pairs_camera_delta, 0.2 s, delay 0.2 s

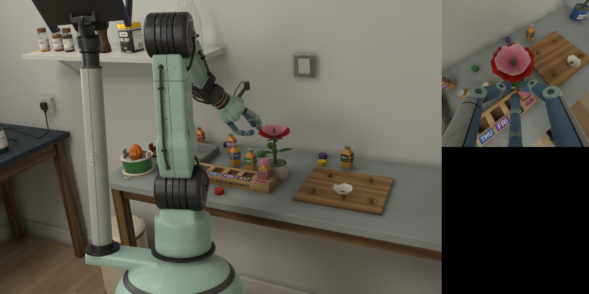R 108 -66 1486, 68 50 54, 9 67 -74, 16, tips 0 -16 147, 14 8 146, -14 8 146. Base. Camera 702, -7 -93 -37

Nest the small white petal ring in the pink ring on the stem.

position x=+64 y=+26 z=-42 rotation rx=+0.9 ry=+8.5 rz=+5.0 grip=+6 thumb thumb_x=+0 thumb_y=-2 thumb_z=+0 index index_x=+3 index_y=+2 index_z=+0 middle middle_x=-3 middle_y=+2 middle_z=+0 | base forward=+0 left=+0 turn_left=+0.0
